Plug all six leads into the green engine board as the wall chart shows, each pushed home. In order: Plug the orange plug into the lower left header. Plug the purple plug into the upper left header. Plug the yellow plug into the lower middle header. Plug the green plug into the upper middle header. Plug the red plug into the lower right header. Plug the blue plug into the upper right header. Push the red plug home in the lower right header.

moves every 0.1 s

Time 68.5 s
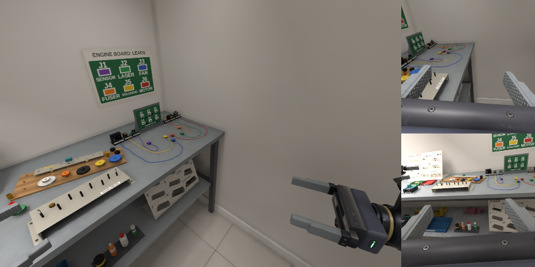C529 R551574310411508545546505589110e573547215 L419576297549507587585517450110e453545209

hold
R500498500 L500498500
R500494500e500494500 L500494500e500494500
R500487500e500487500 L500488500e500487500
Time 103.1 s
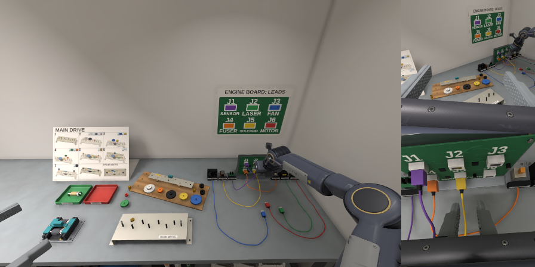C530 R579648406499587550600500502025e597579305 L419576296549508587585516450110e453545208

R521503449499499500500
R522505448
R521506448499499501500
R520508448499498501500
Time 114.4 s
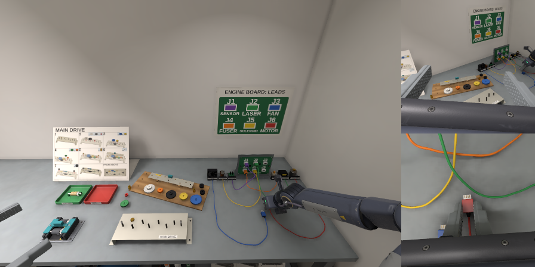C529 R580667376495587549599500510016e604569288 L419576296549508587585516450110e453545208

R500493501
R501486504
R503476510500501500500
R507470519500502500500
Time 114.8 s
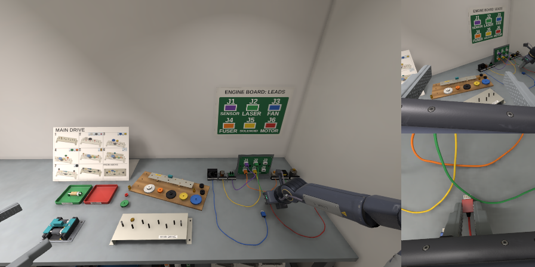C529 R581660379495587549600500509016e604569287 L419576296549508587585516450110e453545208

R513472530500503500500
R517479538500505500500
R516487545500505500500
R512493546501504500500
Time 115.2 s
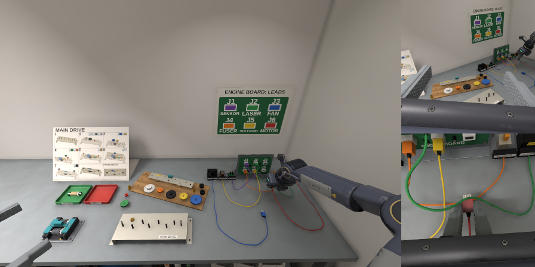C529 R587653396498587549600501503016e605574294 L419576296549508587585516450110e453545208

R507499545
R503503542
R500504531
R499502522
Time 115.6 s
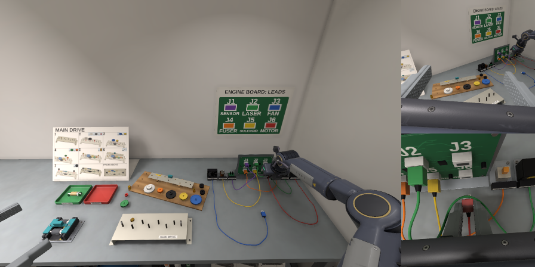C530 R588654410498587549600501502016e601585306 L419576296549508587585516450110e453545208

R500500514
R499500511
R500499506
hold
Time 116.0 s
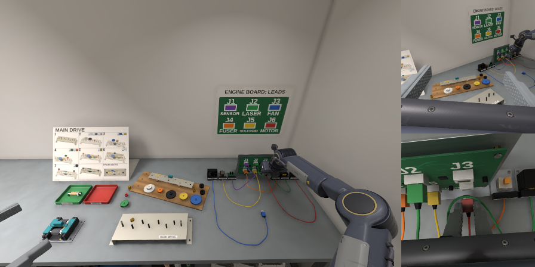C530 R588654415499587550600500502016e599589310 L419576296549508587585516450110e453545208

hold
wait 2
R500499500
R500498501
R499498503
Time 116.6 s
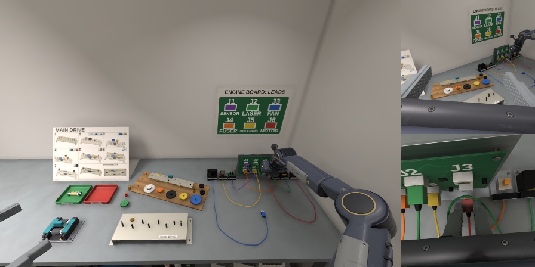C530 R589654416499587550600500501016e598589310 L419576296549508587585516450110e453545208

R499499504
R499500505
R500499505
R500498505
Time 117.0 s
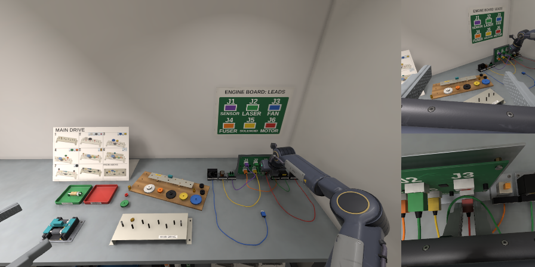C529 R588654418499587549600500502016e597591312 L419576296549508587585516450110e453545208

R500498507
R500499509
R499499510
R500499508
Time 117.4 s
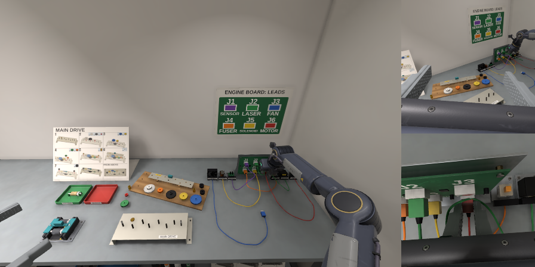C529 R588654420499588548600500501016e596592315 L419576297549507587585517450110e453545209

hold
R501498505
R500499502
R500499500
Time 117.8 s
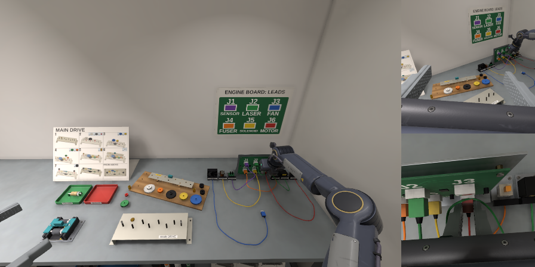C529 R588654419499587549600500501016e596592314 L419576297549507587585516450110e453545208

R500498498
hold
hold
hold
R500498495
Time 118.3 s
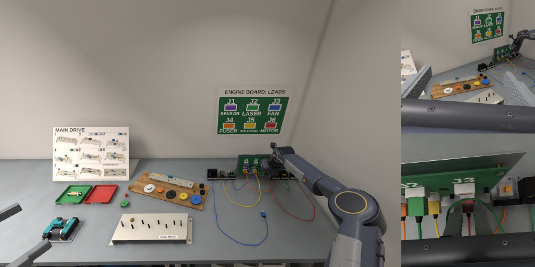C530 R588654419499587550600500501016e597591313 L419576296549508587585516450110e453545208

R500498492
R500498490
R500498491
hold
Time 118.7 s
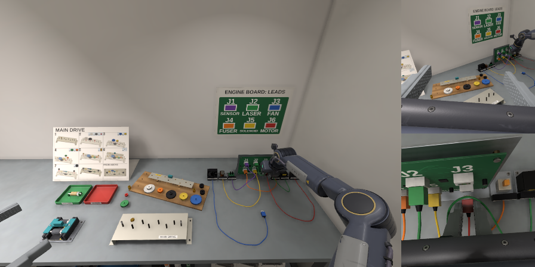C529 R588654416499587550600500502016e598589310 L419576296549507587585517450110e453545208

hold
hold
hold
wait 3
R499499501
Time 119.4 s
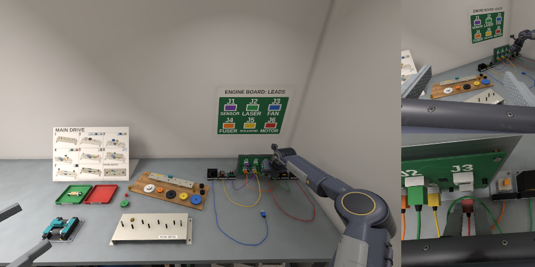C530 R588654416499587550600500502016e598589310 L419576296549508587585516450110e453545208

R499499502
R499499503
R500499503
R500499504
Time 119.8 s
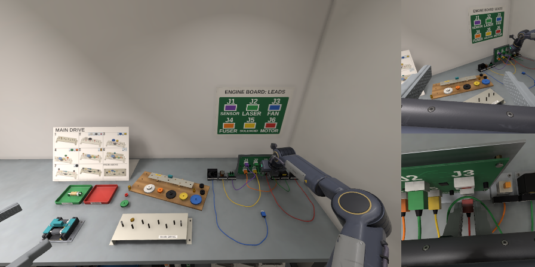C530 R588654417499587549600500502016e598590311 L419576296549508587585516450110e453545208

R500498506
R499498507
R499498510
R499499512
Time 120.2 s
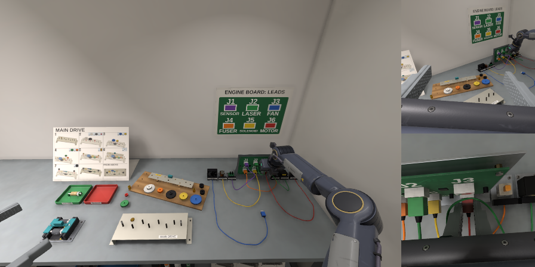C529 R588654420499588548600500501016e596592314 L419576297549507587585517450110e453545209

R499499511
R500498509502499500500
R500499505
R500499501
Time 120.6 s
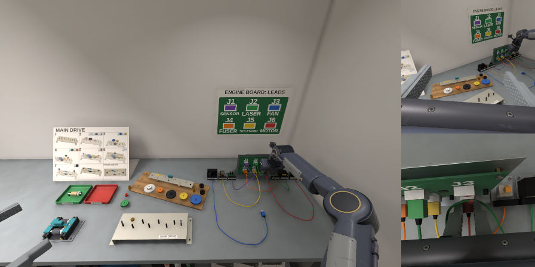C529 R588654420499588548600500502016e595593315 L419576297549507587585517450110e453545209

R500499499
R499499498
R499498498
hold
R499498498
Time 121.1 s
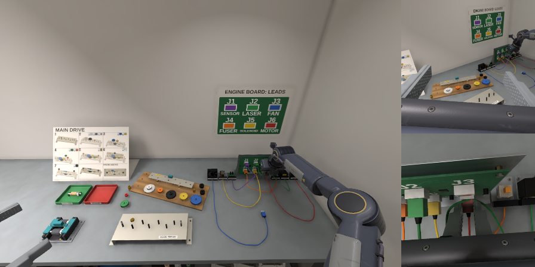C530 R588654419499587549600500502016e597592313 L419576296549508587585516450110e453545208

hold
R499498498500500500510
R499498498500500500509
hold
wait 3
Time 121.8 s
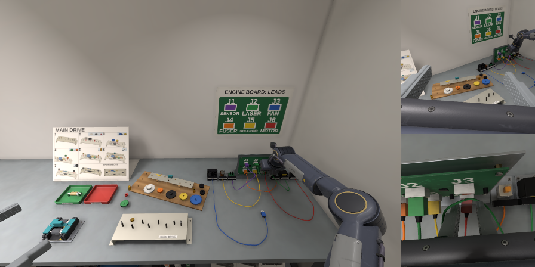C530 R588654419499587550600500502025e597591313 L419576296549508587585516450110e453545208

R499499498
R499494496
R500488492
R498483483
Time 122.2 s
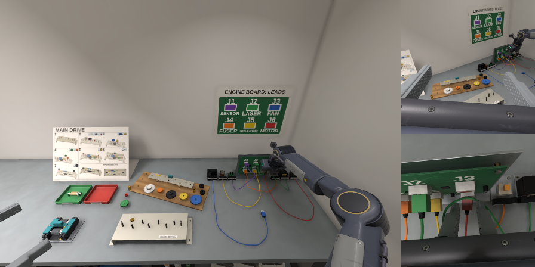C530 R588652417499587549600500502025e597590311 L419576296549508587585516450110e453545208

R495483474
R490490462e508468473
R485499454499500500500
R483504450498500500500
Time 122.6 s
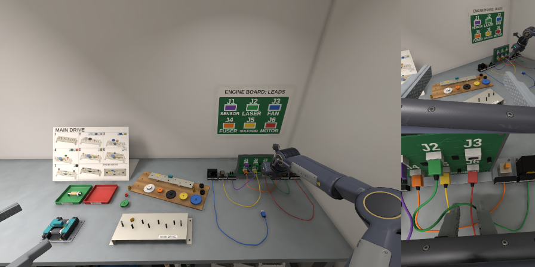C529 R584648403499587549600500502025e601577300 L419576296549508587585516450110e453545208

R482504451
R482504450
R482505449499499500500
R484507451498499500500
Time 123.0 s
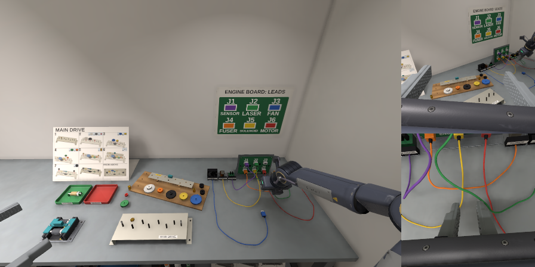C529 R577650383499587549600500503025e600565288 L419576297549508587585516450110e453545208

R485510452
R488514455
R492517462
R496515473
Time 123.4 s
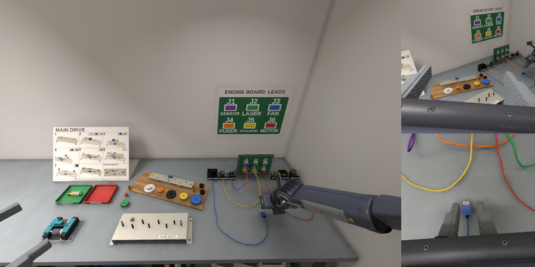C529 R572655367499588548600500503025e597557279 L419576297549507587585516450110e453545208

R498511483
R499506492
hold
hold
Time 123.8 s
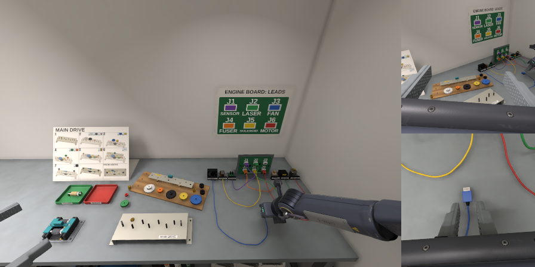C529 R571659360499588547600500503025e596556278 L419576297549508587585516450110e453545208

hold
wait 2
R500504503
R499508506
R499512508
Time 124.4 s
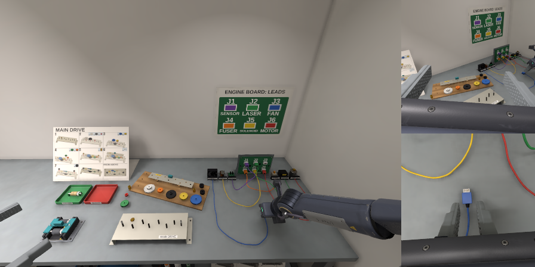C529 R571661362499588547600500503025e597558280 L419576297549508587585516450110e453545208

R498514508
R499514506
R500511503
R500506501
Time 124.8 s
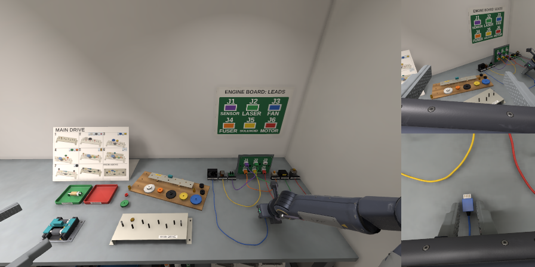C529 R571667364498588547600500503025e597561286 L419576296549508587585516450110e453545208

hold
hold
R500499499500501500475
hold
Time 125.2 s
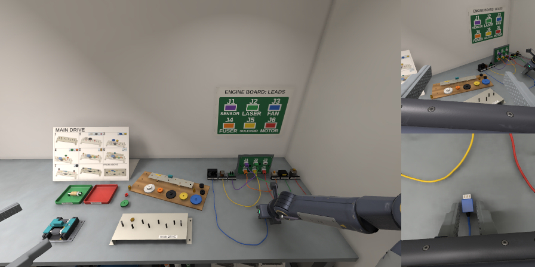C529 R571667365499588547600500502025e597561286 L419576296549508587585516450110e453545208

R500499499500500500500
hold
hold
hold
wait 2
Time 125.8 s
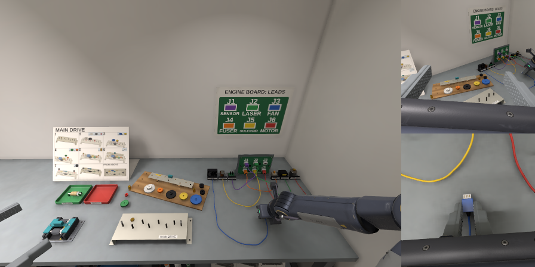C529 R571667364499588547600500503016e597561286 L419576296549508587585516450110e453545208

R500492501
R501483503
R504471509
R507463516
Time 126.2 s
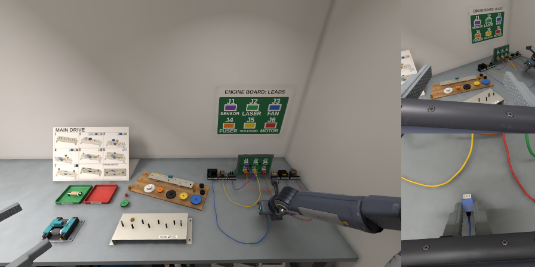C529 R572661366499588547600500503016e597560283 L419576297549508587585516450110e453545208

R514462527
R520465536
R524474541
R526479544
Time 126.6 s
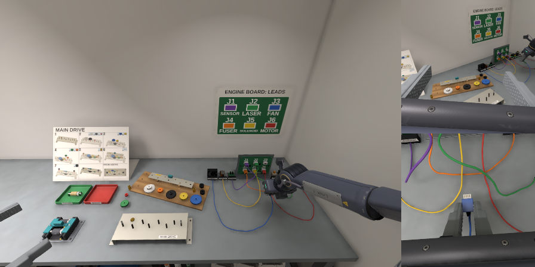C529 R579647380499588547600500503016e600563284 L419576296549507587585516450110e453545208

R525483546
R521486548501501500500
R513491550
R506497549
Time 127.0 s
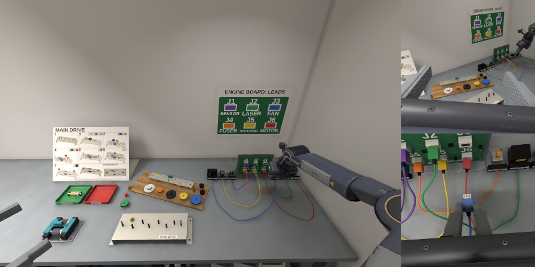C529 R588641400498589547600501502016e601574297 L419576296549508587585517450110e453545208

R501500540
R500500529
R500499518501500499500
R499499512
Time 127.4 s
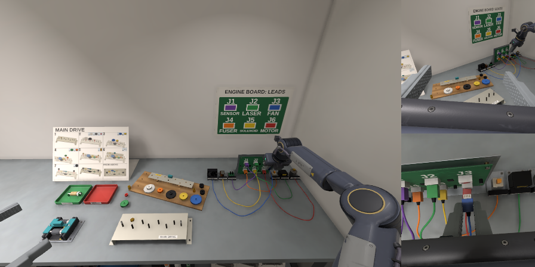C530 R589642413499588547600500502016e597583308 L419576296549508587585516450110e453545208

R499499507
hold
hold
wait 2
R500499500
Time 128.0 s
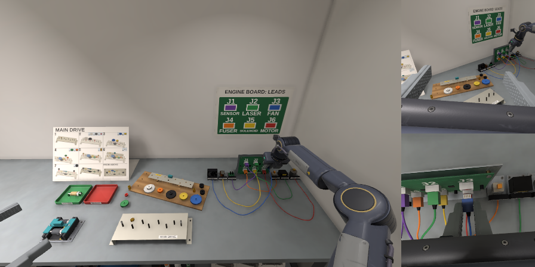C530 R588642415499588547600500502016e595584310 L419576296549508587585516450110e453545208

R500499501
R499499502
R499499503
R499499504
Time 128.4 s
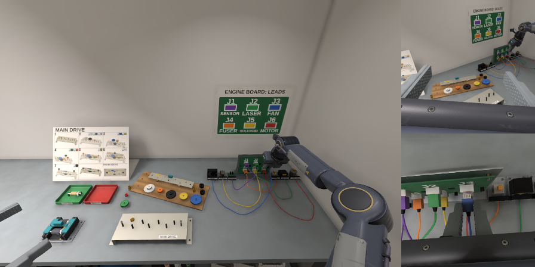C530 R588642416499588547600500502016e595585311 L419576296549508587585516450110e453545208

R500498505
R500499505
R500499507
R500499508
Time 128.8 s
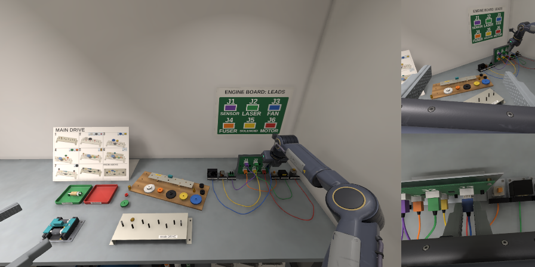C529 R588642418499589546600500502016e593587313 L419576297549507587585517450110e453545209

R500499509
R500499509
hold
R500499504
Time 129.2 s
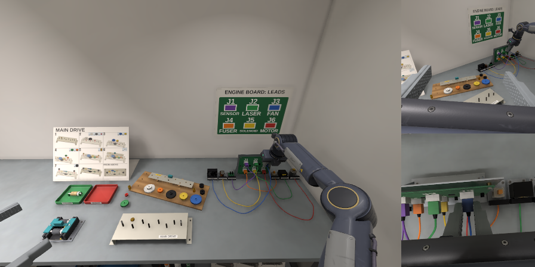C529 R588642420499589545600500502016e592588315 L419576297549507587585517450110e453545209

R500499501
R500499499
R500499497
hold
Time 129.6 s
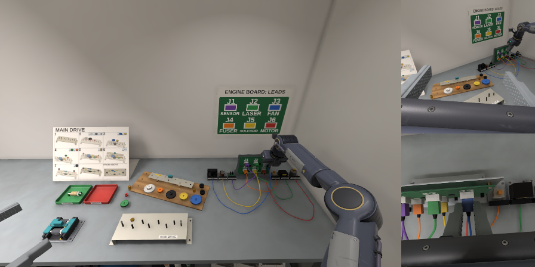C530 R589642419499588547600500502016e593587313 L419576296549508587585516450110e453545208

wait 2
R499499498500500500510
R499499498500500500509
hold
R499498497499500500500
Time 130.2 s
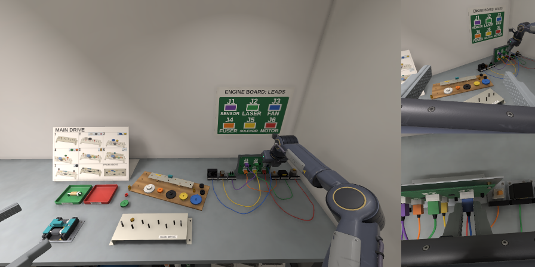C530 R588642419499588548600500502016e593587312 L419576296549508587585516450110e453545208

hold
R500498499
R500496498
R500490494
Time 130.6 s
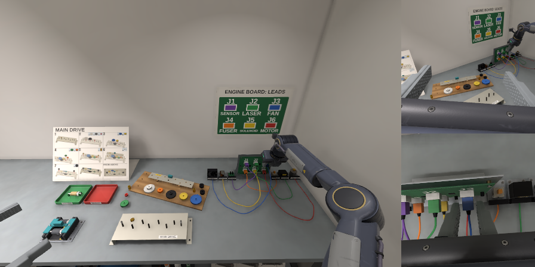C530 R588641418499588547600500502025e593586312 L419576296549508587585516450110e453545208

R500481487502500500500
R498474478505500500500
R496471470509500500500
R494471462513500500500
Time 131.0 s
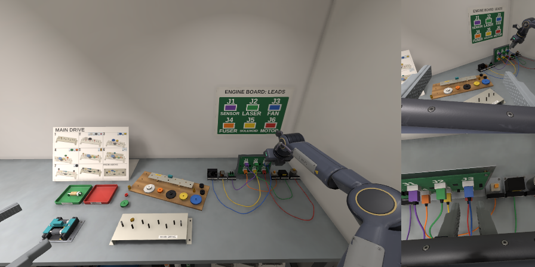C530 R588632411499585553600500502025e598576302 L419576296549508587585516450110e453545208

R493472457516500501500
R492473457516500501500
R492477463514500501500
R494484474510500500500
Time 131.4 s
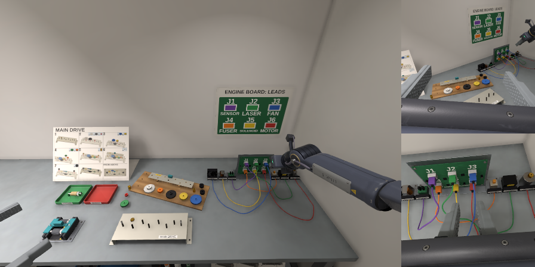C529 R585621394499571570600500501025e600559279 L419576297549507587585517450110e453545208

R496490484506500500500
hold
hold
hold
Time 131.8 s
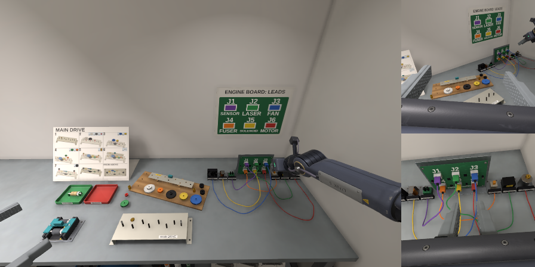C529 R584618390499567574600500501025e598556273 L419576297549508587585516450110e453545208

hold
R501504503499500500505
R502511508497500500500
R505522517494500500500
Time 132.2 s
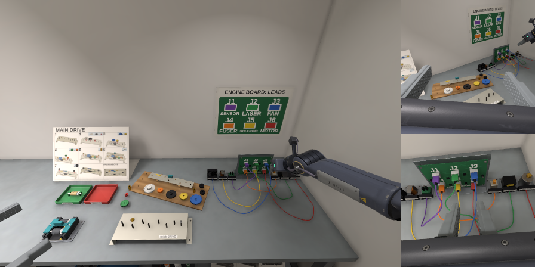C529 R584621392499569573600500501027e599557276 L419576297549507587585516450110e453545208

R506530524492500500500
R508537529491500500500
R507538530491499500500
R506534526493500500500
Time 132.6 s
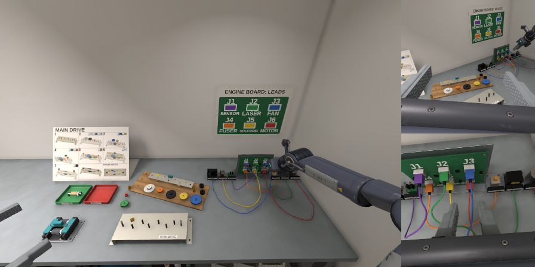C529 R587635403499577564600500502030e603570291 L419576296549508587585516450110e453545208

R503529522495500500500
R501525519
R500522518
R500518514
